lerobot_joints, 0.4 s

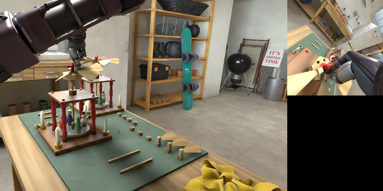R joints 130 43 -119 120 85 -48 29, 476 -73 296, 18 -15 -97, 66 75 0, 2, tips 12 29 104, 13 49 105, 5 37 55, -8 36 48, -18 35 44. Torso joints 622. Base. Camera -209 -584 422, 91 32 -26, 34 -94 6
{"j1.pos": 129.9, "j2.pos": 42.5, "j3.pos": -118.7, "j4.pos": 120.1, "j5.pos": 85.0, "j6.pos": -47.7, "j7.pos": 29.2, "grip.pos": 2, "thumb_x.pos": 11.9, "thumb_y.pos": 28.8, "thumb_z.pos": 103.8, "index_x.pos": 13.2, "index_y.pos": 49.1, "index_z.pos": 105.5, "middle_x.pos": 5.3, "middle_y.pos": 37.1, "middle_z.pos": 54.7, "ring_x.pos": -8.1, "ring_y.pos": 35.7, "ring_z.pos": 48.2, "little_x.pos": -17.9, "little_y.pos": 34.6, "little_z.pos": 44.3, "t1.pos": 622.4, "forward.pos": 0.0, "left.pos": 0.0, "turn_left.pos": 0.0}

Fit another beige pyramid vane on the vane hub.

{"j1.pos": 133.4, "j2.pos": 38.3, "j3.pos": -121.1, "j4.pos": 123.0, "j5.pos": 78.2, "j6.pos": -55.0, "j7.pos": 52.7, "grip.pos": 0, "thumb_x.pos": 13.1, "thumb_y.pos": 36.1, "thumb_z.pos": 101.5, "index_x.pos": 14.1, "index_y.pos": 41.7, "index_z.pos": 103.3, "middle_x.pos": 5.2, "middle_y.pos": 37.0, "middle_z.pos": 55.2, "ring_x.pos": -8.1, "ring_y.pos": 35.8, "ring_z.pos": 48.0, "little_x.pos": -17.7, "little_y.pos": 34.6, "little_z.pos": 44.3, "t1.pos": 620.7, "forward.pos": 0.0, "left.pos": 0.2, "turn_left.pos": 0.0}
